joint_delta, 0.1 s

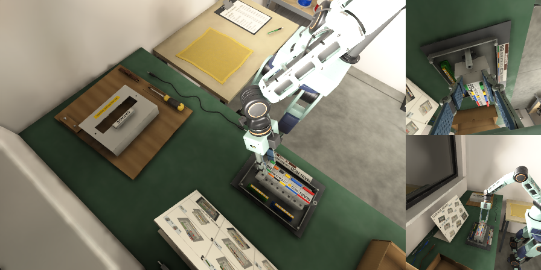R joints -23 41 -32 106 62 61 -136, 513 126 109, 0 50 -86, -100 -1 0, 43. Torso joints 409. Base. Camera 830 46 755, -36 -23 -91, -63 77 6

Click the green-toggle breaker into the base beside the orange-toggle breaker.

R497517497500517498484491 B500500500
